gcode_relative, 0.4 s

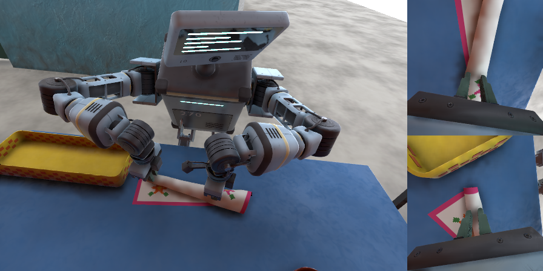R 449 -135 34, -20 6 -98, -96 21 20, 14. L 501 80 56, -16 3 -99, -96 22 17, 22. Base. Camera 887 40 608, -76 -3 -65, -9 99 6

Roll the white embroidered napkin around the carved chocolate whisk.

T1 G91 G1 X-10.0 Y2.3 Z5.6 A0.0 B0.0 C0.0 S13.9
T2 G91 G1 X-15.9 Y3.8 Z5.2 A0.0 B0.0 C0.0 S21.8
